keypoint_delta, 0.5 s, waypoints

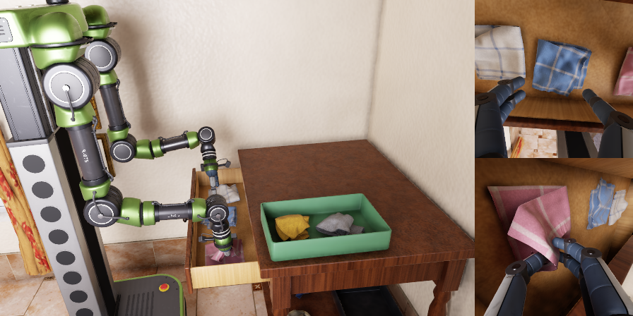R -82 861 1045, 6 78 62, -8 -61 79, 0, tips 0 -4 146, 12 6 147, -12 4 147. L -140 792 1331, 7 100 1, 8 0 -100, 90, tips 0 54 146, 12 -53 147, -12 -52 147. Base. Camera 1542, -2 43 90, 100 5 0

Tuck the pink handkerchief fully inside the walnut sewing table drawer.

R502490501484471537485465531t500532477i500473484m500474485 L500500500500500496500500505t500500500i500500500m500500500
